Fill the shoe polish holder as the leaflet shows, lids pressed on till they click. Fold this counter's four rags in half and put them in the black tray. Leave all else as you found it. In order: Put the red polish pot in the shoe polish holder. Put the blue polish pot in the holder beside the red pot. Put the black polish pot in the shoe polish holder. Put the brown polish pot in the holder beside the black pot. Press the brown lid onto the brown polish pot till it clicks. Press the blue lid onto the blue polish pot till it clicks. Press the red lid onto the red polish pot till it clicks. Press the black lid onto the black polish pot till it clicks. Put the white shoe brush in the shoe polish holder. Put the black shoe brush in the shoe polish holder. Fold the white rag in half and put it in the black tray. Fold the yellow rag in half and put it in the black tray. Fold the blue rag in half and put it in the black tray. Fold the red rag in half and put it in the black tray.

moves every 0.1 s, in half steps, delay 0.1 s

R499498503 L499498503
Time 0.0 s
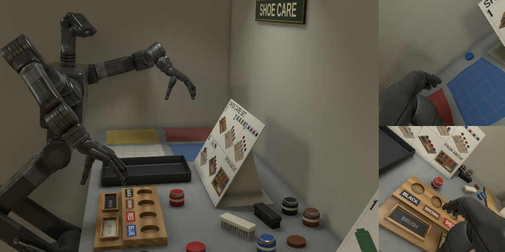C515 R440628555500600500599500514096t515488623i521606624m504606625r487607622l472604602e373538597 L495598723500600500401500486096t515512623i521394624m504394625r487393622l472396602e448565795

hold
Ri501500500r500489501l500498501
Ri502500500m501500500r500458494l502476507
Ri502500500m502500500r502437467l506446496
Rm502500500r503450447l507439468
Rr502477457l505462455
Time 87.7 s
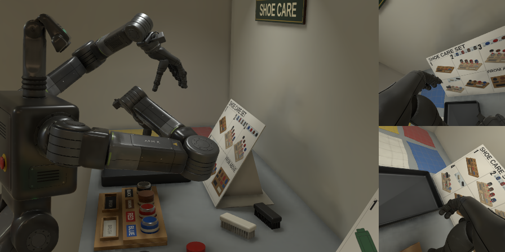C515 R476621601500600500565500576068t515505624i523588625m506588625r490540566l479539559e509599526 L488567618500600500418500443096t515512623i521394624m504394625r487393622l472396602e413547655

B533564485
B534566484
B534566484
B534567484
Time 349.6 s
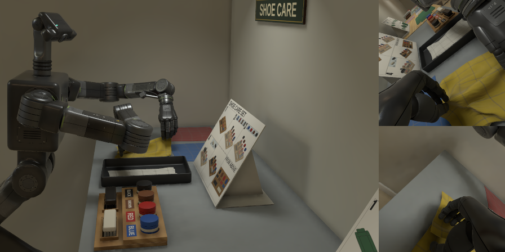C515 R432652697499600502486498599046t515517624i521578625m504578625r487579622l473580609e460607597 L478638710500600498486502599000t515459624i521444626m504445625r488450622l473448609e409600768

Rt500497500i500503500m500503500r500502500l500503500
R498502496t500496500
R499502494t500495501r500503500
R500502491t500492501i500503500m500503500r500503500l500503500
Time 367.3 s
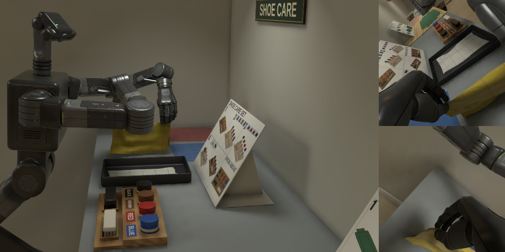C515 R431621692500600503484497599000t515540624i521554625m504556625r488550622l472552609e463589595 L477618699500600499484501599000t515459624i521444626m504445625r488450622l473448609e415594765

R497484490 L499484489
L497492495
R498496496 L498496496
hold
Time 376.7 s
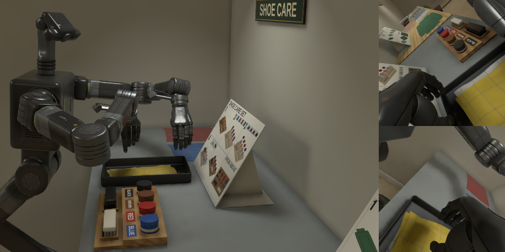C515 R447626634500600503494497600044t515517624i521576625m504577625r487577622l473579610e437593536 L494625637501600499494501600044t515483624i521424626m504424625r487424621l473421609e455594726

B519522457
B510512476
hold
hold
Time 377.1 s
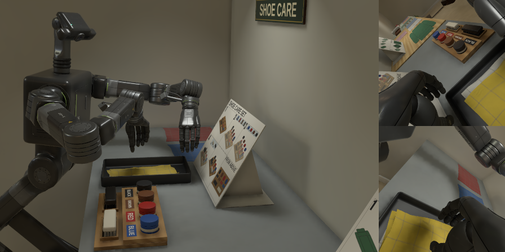C515 R454626635500600503506497600044t515517624i521576625m504577625r487577622l473579610e429593537 L501626632500600498507502600044t515483624i521424626m504424625r487424621l473421609e472594725

hold
hold
hold
hold
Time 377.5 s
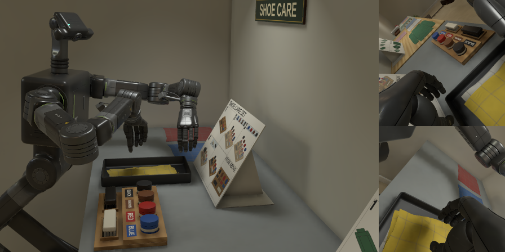C515 R452626634500600503506497600044t515517624i521576625m504577625r487577622l473579610e429593537 L499625631500600499506501600044t515483624i521424626m504424625r487424621l473421609e472594724

hold
hold
R497498513t500497500i500503500m500502500r500502500l500502500 L496496513t500502500i500498500m500497500r500497500l500497500
R496498527500498500500 L497498529500498500500
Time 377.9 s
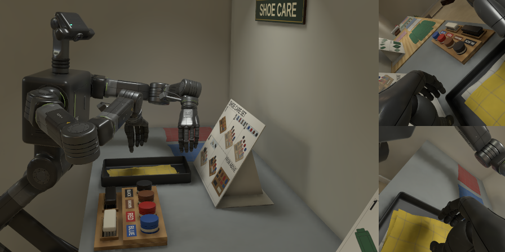C515 R452626634500600503506497600044t515517624i521576625m504577625r487577622l473579610e429593537 L500626632500600498506502600044t515483624i521424626m504424625r487424621l473421609e472594724

R494496550500494500500t500498500 L495496552500496500500t500502500m500498500
R495496568499492498500 L494496571500494500500
R492496581497492499500 L492494585500494500500
R490496586498492501500 L490496589500492500500
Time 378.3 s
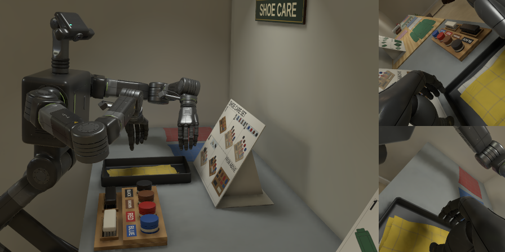C515 R452626642500600503503497600049t515515624i521579625m504579625r487579622l473581610e436594543 L499625640500600499504501600048t515485624i521422626m504421625r487421621l473419609e470595732

R490496586500492500500 L490494589500492500500
R492496585500492500500 L490494589500492500500e468498577
R496498583499492498500 L492494590500494500500e466496574
R498500584499492498500 L496498588501494502500e462498571
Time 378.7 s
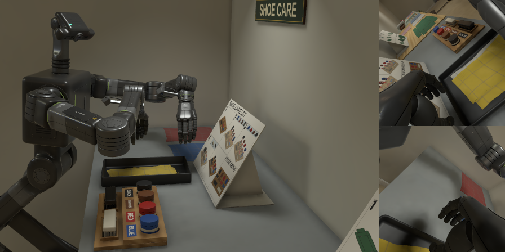C515 R451626659500600502497498600049t515515624i521579625m504579625r487579622l473581610e449594558 L498624657501600498499502600049t515485624i521422626m504421625r487421621l473419609e465596748

R504502581502492499500 L502500587501494502500e462502562
R510504580502494499500 L507502584500494500500e462500558
R516506579502494499500 L516504584500492500500
R522508577e524498578 L520508582500494500500
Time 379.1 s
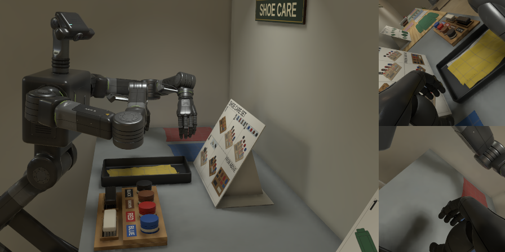C515 R452626675500600502492498600049t515515624i521579625m504579625r487579622l473581610e458594574 L498625674501600498494502600049t515485624i521422626m504421625r487421621l473419609e458596761

R525510575500496500500e519496576 L526508581500494500500
R527510574500496500500 L530510579500494500500
R531510569502494499500 L533512573500492500500
R538512564502494499500 L538514568
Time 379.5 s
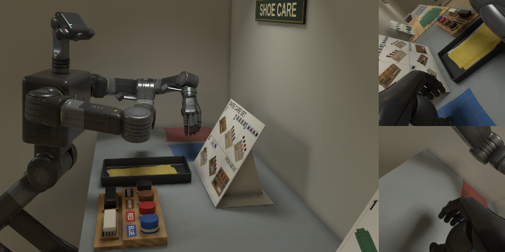C515 R457628690499600501489499599049t515515624i521579625m504579625r487579622l473581610e462594590 L503627690501600498490502599049t515485624i521422626m504421625r487421621l473419609e451596769

R547514552 L545516558502494499500
R554516544502498499500 L556516548
R564518532502498499500e501500542 L565520534503496501500
R569518525502496499500e503482537 L571520524500496500500
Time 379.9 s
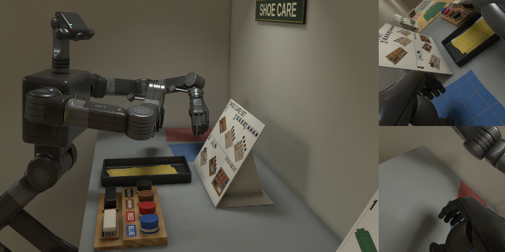C515 R466632702499600501486499599049t515515624i521579625m504579625r487579622l473581610e463596601 L512630703501600498486502599049t515485624i521422626m504421625r487421621l473419609e450597770

R574518518e503470537 L575522520
R576518517501498497500e501478540 L579522518
R574518516e497496547 L578522516502498499500
R569518516500498500500e492512554 L573522512502496499500
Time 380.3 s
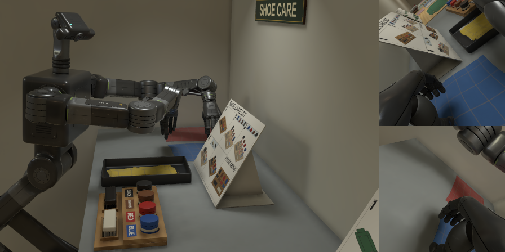C515 R481636706499600502484498599049t515515624i521579625m504579625r487579622l473581610e463592608 L527635707500600498484502599049t515485624i521422626m504421625r487421621l473419609e457598762

R553514511500498500500e493510547 L556516509
R535508507 L537508506
R514502502 L515502503
hold
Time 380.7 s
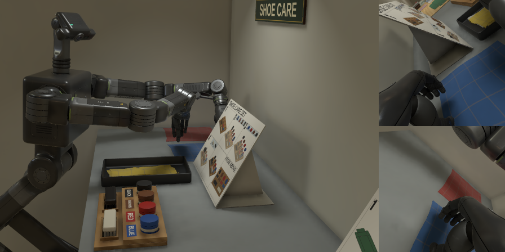C515 R492639709499600501483498599049t515515624i521579625m504579625r487579622l473581610e462593617 L539639710500600498483502598049t515485624i521422626m504421625r487421621l473419609e464596751

hold
hold
R499498498
hold
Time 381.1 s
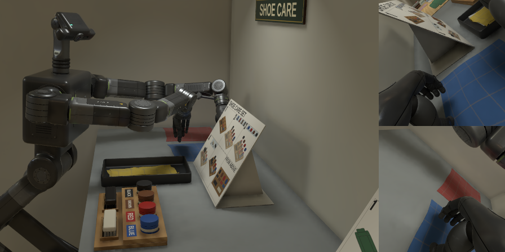C515 R493639709500600502483498599049t515515624i521579625m504579625r487579622l473581610e462593618 L540639710501600498483502598049t515485624i521422626m504421625r487421621l473419609e464596750

hold
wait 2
R495496496 L495498496
hold
hold
